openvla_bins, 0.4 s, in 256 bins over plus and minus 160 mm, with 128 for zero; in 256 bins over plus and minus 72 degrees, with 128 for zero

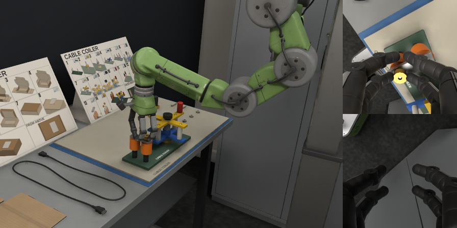R 514 -180 1894, -7 91 40, -29 -41 87, 36, tips 18 -26 147, 18 26 147, -18 26 147, -18 -26 147. L -96 72 1327, -7 91 41, -50 -39 77, 3, tips 19 12 144, 18 -8 143, -18 -16 146, -18 17 146. Base. Camera 737, 7 -91 -41

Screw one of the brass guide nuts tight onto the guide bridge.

128 128 128 128 128 128 73 128 128 128 128 128 128 128 128 128 128 128 128 135 129 122 132 72 102 54 128 131 129 128 123 129 128 123 130 128 133 130 128 128 128
